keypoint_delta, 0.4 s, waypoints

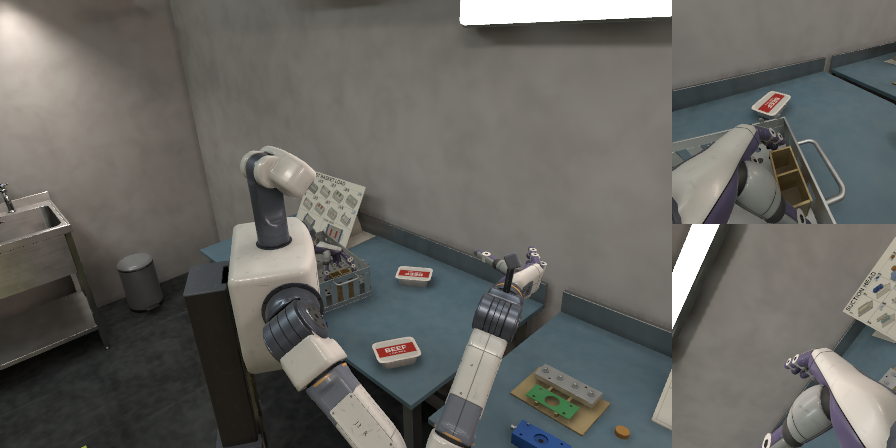R 319 506 906, -12 -6 99, 98 13 13, 96, tips 15 -12 123, 21 106 124, 4 106 125, -13 107 122, -28 104 102. L -64 888 1540, 25 83 -50, -89 -1 -47, 96, tips 15 11 124, 24 -104 125, 7 -104 125, -10 -40 66, -21 -39 60. Base. Camera 1013, -4 41 91, 100 9 0

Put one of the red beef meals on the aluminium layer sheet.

L510444499511505504504502517t500500500i500500500m500499500r500499500l500500500 B500500500
